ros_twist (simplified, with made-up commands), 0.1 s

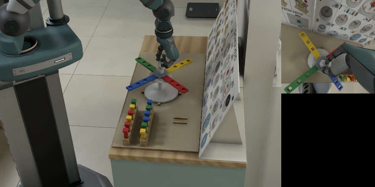R 194 476 163, -56 -23 -80, 74 31 -60, 4, tips 17 33 124, 15 61 125, 7 44 74. Base. Camera 1473 -173 1061, -74 32 -59, 44 90 -6

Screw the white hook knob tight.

twist: {linear: {x: -0.004, y: 0.011, z: 0.069}, angular: {x: -0.01, y: 0.02, z: 2.07}}
gripper: {position: 0.001}
thumb: {thumb_x: 0.000, thumb_y: 0.000, thumb_z: 0.000}
index: {index_x: 0.000, index_y: 0.000, index_z: 0.000}
middle: {middle_x: 0.000, middle_y: 0.000, middle_z: 0.000}
cmd_vel: {linear: {x: 0.000, y: 0.000}, angular: {z: 0.00}}
